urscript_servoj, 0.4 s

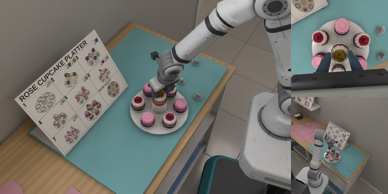R joints -7 22 125 -25 25 66, 523 20 142, 21 -15 -97, -58 -81 0, 44. Torso joints 580. Camera 325 736 1096, 20 -56 -80, -95 -32 -1
servoj([-0.1304, 0.3848, 2.1748, -0.4441, 0.4310, 1.1454])
rq_move(153)
set_torso([0.580])

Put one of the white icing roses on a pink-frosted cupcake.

servoj([-0.0964, 0.3171, 2.1827, -0.3271, 0.4939, 0.9980])
